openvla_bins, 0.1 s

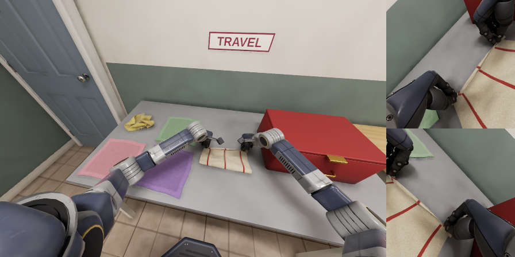R 288 114 732, 0 73 68, -6 -68 73, 0, tips 15 41 124, 22 49 125, 7 49 126, -13 46 122, -28 49 110. L 79 100 751, 0 73 68, -45 61 -66, 0, tips 16 -41 125, 22 -49 125, 7 -48 126, -12 -47 122, -28 -49 109. Base. Head 12 43. Camera 1405, 0 -73 -68

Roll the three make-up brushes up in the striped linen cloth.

129 128 129 128 128 128 1 128 128 128 128 128 128 128 128 128 128 128 128 128 128 128 128 128 128 128 128 128 0 128 128 128 128 128 128 128 128 128 128 128 128 128 128 128 128 128 128 128 128
